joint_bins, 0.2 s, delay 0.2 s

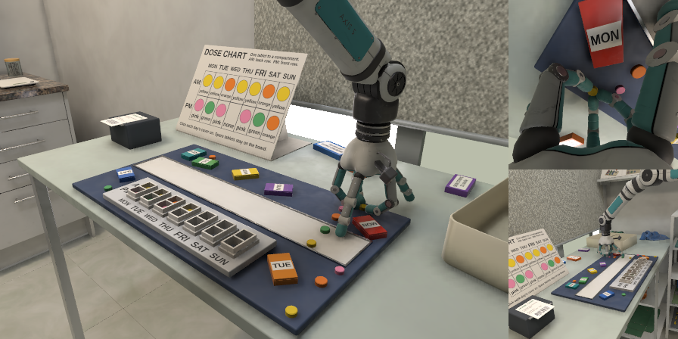R joints 10 81 49 0 50 -97, 740 -121 14, 0 0 -100, 7 100 0, 12, tips 0 -15 132, 108 -35 133, 8 11 132, -8 11 132, -106 -34 135. Torso joints 895. Base. Camera 151 -469 383, 61 69 -40, 75 -66 -1

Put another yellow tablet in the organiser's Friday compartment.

127 112 149 128 124 129 14 128 128 128 127 128 129 128 128 128 128 128 128 128 128 128 128 128 128 128
